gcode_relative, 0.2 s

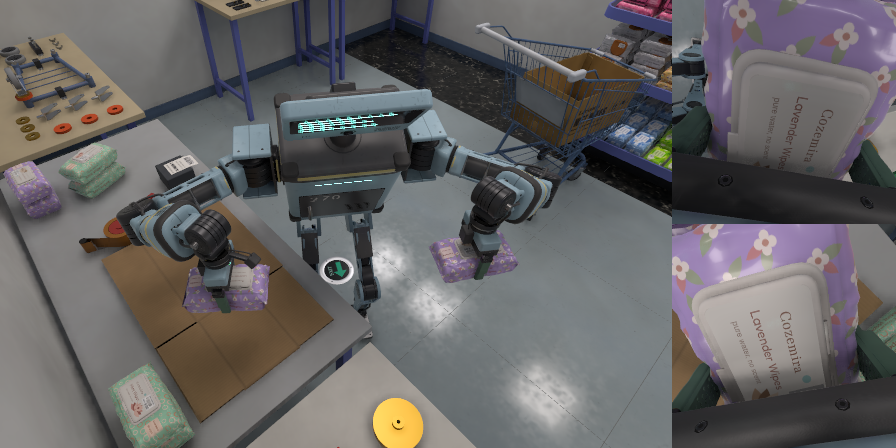R 437 -326 273, 0 0 -100, 100 -10 0, 97. L 437 282 282, 2 0 -100, 100 -1 2, 98. Base. Camera 1026 -141 1098, -68 9 -73, 14 99 -1

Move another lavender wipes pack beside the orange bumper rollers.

T1 G91 G1 X3.8 Y32.4 Z7.9 A-0.4 B-0.1 C4.2 S92.8
T2 G91 G1 X0.0 Y0.0 Z0.0 A0.0 B0.0 C0.0 S93.6
